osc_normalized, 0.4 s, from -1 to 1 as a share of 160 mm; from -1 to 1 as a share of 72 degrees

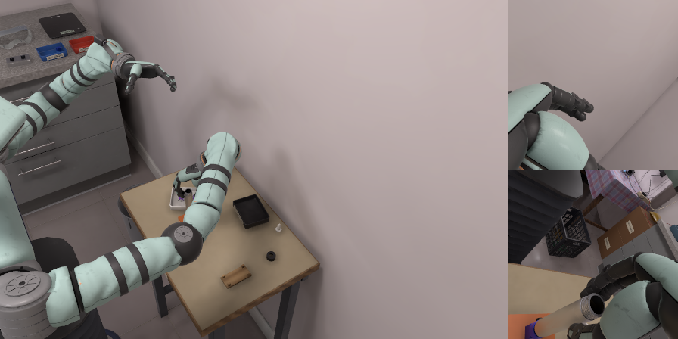R 517 10 984, 0 1 -100, -76 65 1, 24, tips 12 21 104, 20 58 105, 6 58 106. L 470 76 1316, -31 -95 -4, -95 31 -3, 81, tips 13 10 103, 18 -89 104, 3 -89 105. Base. Camera 173 -765 1905, 42 58 -70, 84 -55 5

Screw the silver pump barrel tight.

[0.000, -0.006, 0.001, -0.002, -0.003, 0.002, 0.59, -0.001, 0.025, 0.000, 0.000, -0.024, 0.000, 0.000, -0.031, -0.007, -0.001, -0.007, 0.001, 0.000, 0.000, 0.000, -1.00, 0.000, 0.000, 0.000, 0.000, 0.000, 0.000, 0.000, 0.000, 0.000, 0.000, 0.000, 0.000]
